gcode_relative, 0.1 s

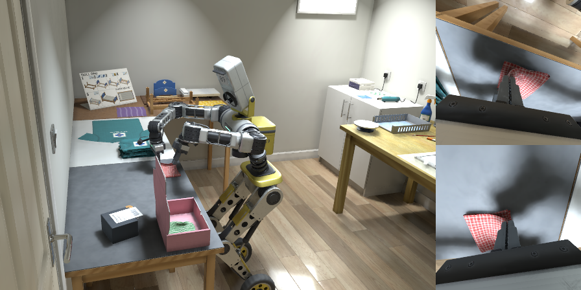R 455 -128 48, -7 0 -100, 11 -99 -1, 2. L 367 -125 47, 40 5 -92, -11 99 1, 2. Base. Camera 765 1812 955, -29 -88 -38, -95 30 4

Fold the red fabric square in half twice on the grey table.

T1 G91 G1 X-0.1 Y0.9 Z1.2 A0.0 B0.0 C0.0 S1.0
T2 G91 G1 X-0.1 Y0.3 Z1.1 A0.0 B0.0 C0.0 S0.8
